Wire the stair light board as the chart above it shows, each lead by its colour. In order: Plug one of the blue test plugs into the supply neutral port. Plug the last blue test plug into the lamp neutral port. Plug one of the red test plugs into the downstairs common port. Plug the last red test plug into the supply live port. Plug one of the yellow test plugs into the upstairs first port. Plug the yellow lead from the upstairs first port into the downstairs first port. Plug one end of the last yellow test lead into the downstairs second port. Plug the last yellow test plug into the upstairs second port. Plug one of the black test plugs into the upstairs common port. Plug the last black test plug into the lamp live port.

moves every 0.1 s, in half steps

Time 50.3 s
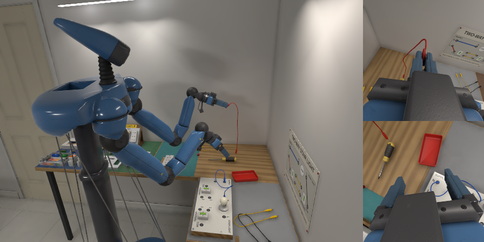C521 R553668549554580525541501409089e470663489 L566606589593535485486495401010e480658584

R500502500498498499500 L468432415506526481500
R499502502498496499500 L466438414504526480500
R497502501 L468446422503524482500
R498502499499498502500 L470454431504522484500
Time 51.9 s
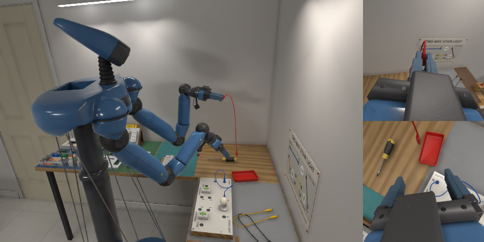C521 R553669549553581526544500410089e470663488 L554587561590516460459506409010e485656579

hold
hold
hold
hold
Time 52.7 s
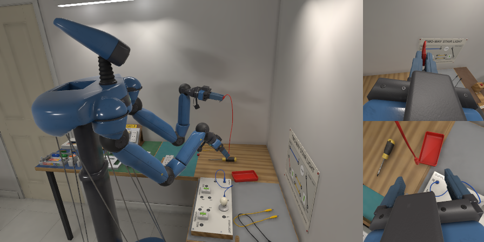C521 R553669549553581526544500410089e470663488 L554587561590516460459506409010e485656579

hold
hold
hold
hold
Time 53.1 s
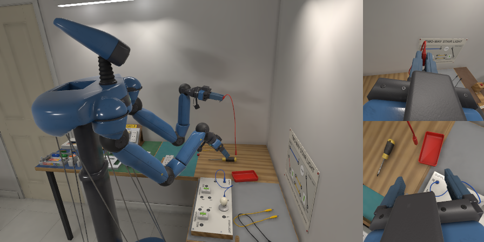C521 R553669549553581526544500410089e470663488 L554587561590516460459506409010e485656579

hold
hold
hold
hold
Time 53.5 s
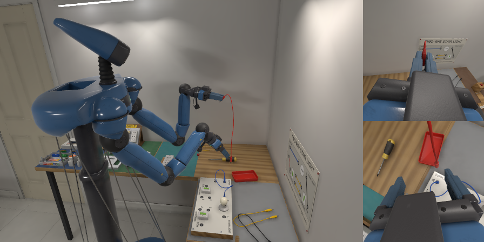C521 R553669549553581526544500410089e470663488 L554587561590516460459506409010e485656579

hold
hold
hold
hold
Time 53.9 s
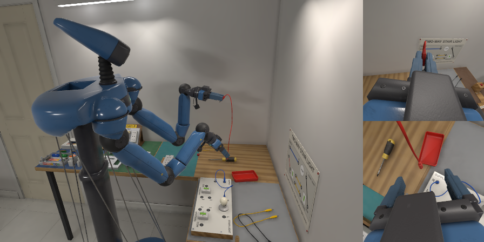C521 R553669549553581526544500410089e470663488 L554587561590516460459506409010e485656579

hold
hold
hold
hold
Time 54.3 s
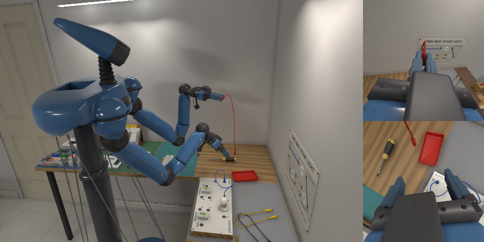C521 R553669549553581526544500410089e470663488 L554587561590516460459506409010e485656579

hold
hold
hold
hold
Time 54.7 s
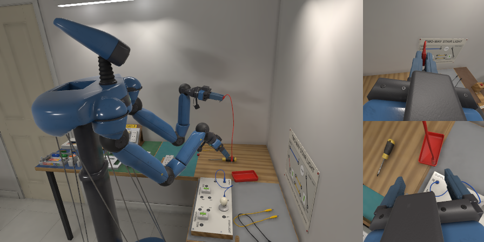C521 R553669549553581526544500410089e470663488 L554587561590516460459506409010e485656579

hold
hold
hold
hold
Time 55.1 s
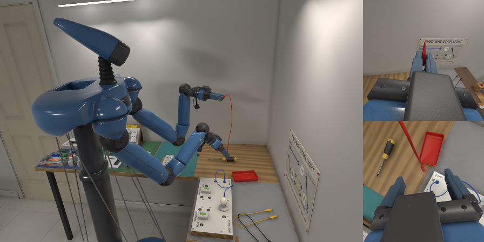C521 R553669549553581526544500410089e470663488 L554587561590516460459506409010e485656579

hold
hold
hold
hold
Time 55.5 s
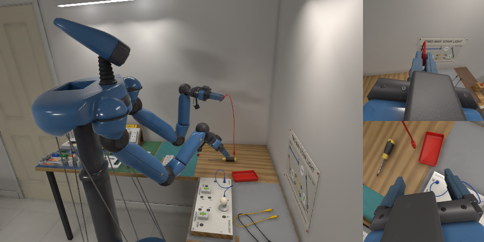C521 R553669549553581526544500410089e470663488 L554587561590516460459506409010e485656579

hold
hold
hold
hold
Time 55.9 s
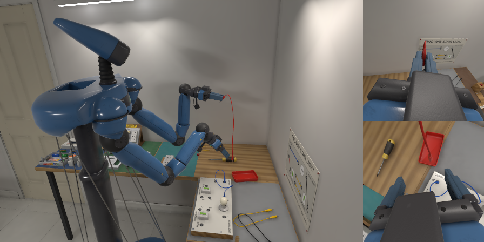C521 R553669549553581526544500410089e470663488 L554587561590516460459506409010e485656579

hold
hold
hold
hold
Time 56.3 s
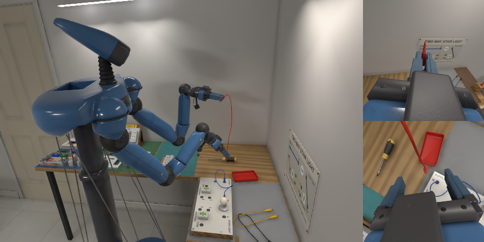C521 R553669549553581526544500410089e470663488 L554587561590516460459506409010e485656579

hold
hold
hold
hold
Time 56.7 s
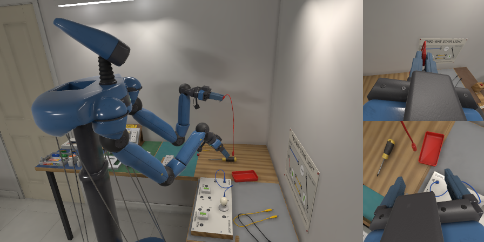C521 R553669549553581526544500410089e470663488 L554587561590516460459506409010e485656579

hold
hold
hold
hold
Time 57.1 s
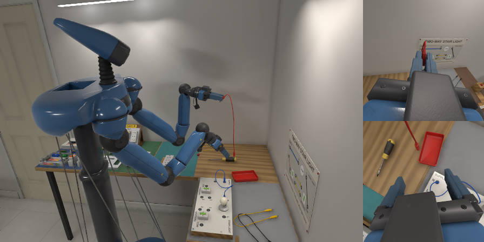C521 R553669549553581526544500410089e470663488 L554587561590516460459506409010e485656579

hold
hold
hold
hold
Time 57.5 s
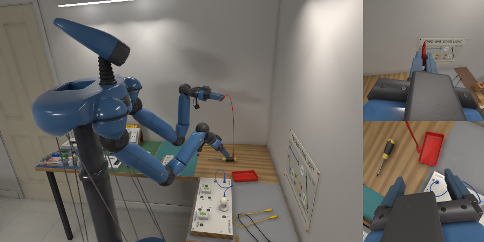C521 R553669549553581526544500410089e470663488 L554587561590516460459506409010e485656579

hold
hold
hold
hold
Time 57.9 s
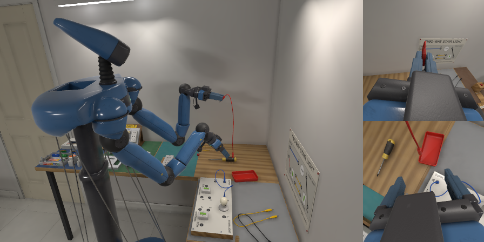C521 R553669549553581526544500410089e470663488 L554587561590516460459506409010e485656579

hold
hold
hold
hold
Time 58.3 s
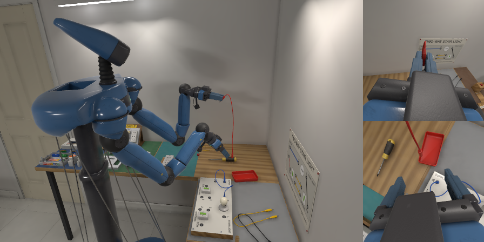C521 R553669549553581526544500410089e470663488 L554587561590516460459506409010e485656579

hold
hold
hold
hold
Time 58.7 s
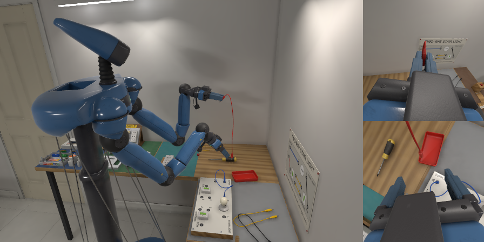C521 R553669549553581526544500410089e470663488 L554587561590516460459506409010e485656579

hold
hold
hold
hold
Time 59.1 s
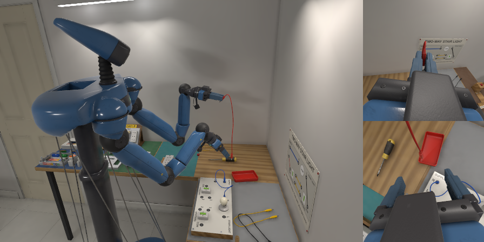C521 R553669549553581526544500410089e470663488 L554587561590516460459506409010e485656579

hold
hold
hold
hold
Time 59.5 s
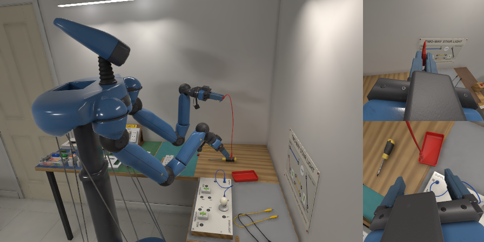C521 R553669549553581526544500410089e470663488 L554587561590516460459506409010e485656579

hold
hold
hold
hold
R511506505500500500460
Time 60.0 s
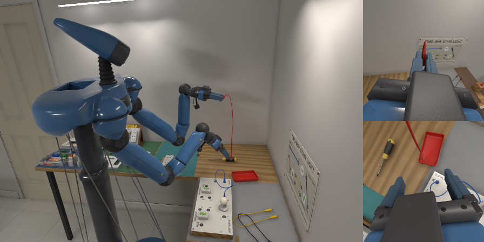C521 R553669549553581526544500410089e470663488 L554587561590516460459506409010e485656579

R522516509499500502460
R531522513499500502460
R535526515499500502500
R536526517499500502460
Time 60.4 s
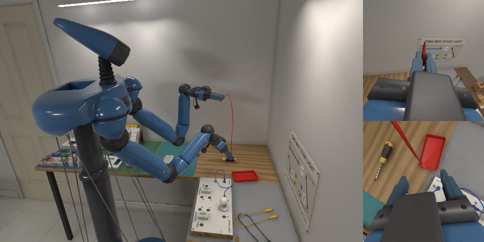C521 R560675552551582525544500410065e473660490 L554587561590516460459506409010e485656579

R534524516499500502470
R529520514 L498498499500502500500
R521516511499500502500
R513508505
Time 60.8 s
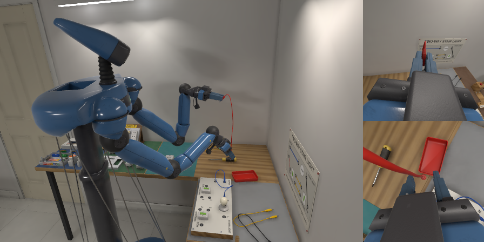C521 R566679555550583525544500410042e478656492 L554587561590516460458506409010e485655579

R504502502
hold
hold
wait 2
R498500499500500500460
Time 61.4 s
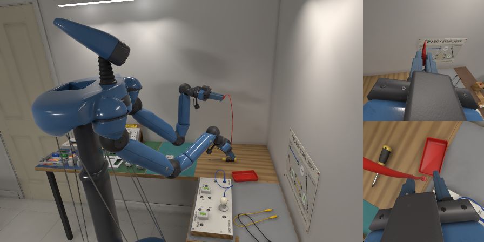C521 R566679555550583525544500410042e478655492 L554587561590516460458506409010e485655579

R496500498500500500460
R496498498500500500460
R498498499500500500465
hold
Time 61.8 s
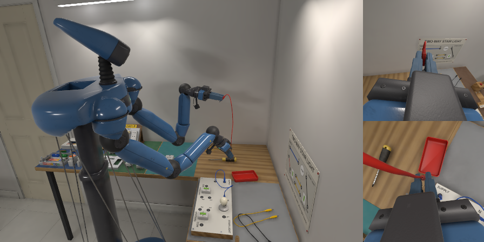C521 R566679555550583525544500410010e478655492 L554587561590516460458506409010e485655579

hold
hold
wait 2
R503478488497496492500 L500520500500502500500
R507456477494492484500 L501542498498504499500
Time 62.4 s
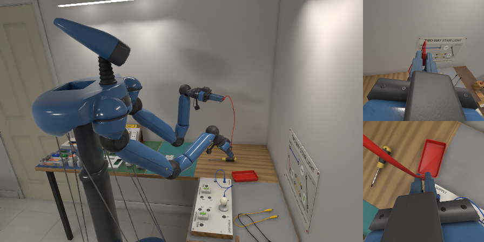C521 R567676553553581525546497411010e477656492 L554590561590516459457506410010e483657579

R509438469490490478500 L501558498499506497500
R507424462487488473500 L501570498499508497500
R510412456488488471500 L502578496496508498500
R508408454486490472500 L502582494496508498500
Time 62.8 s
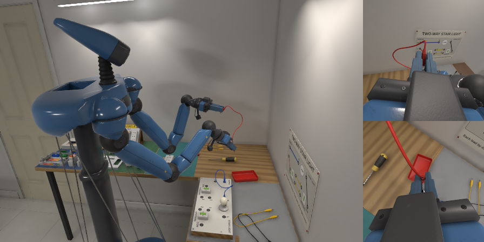C521 R569658544566571523551479417010e476658489 L555606560587514453452505412010e470667576

R510406454484490472500 L503588493496508498500
R511402457484488470500 L506590492497506497500
R509400463486490470500 L505592487497504497500
R508398466484492472500 L506594481498504499500
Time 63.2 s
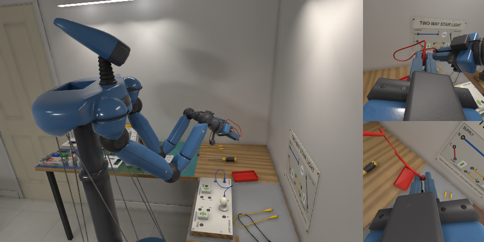C521 R571636535579557522551458425010e477658488 L556627558585511449448504414010e454676570

R507396473483492473500 L505594472498506499500
R506396481483492473500 L506594466497506497500
R504396486480492474500 L505592461497506497500
R502396490480494474500 L505590457496506498500
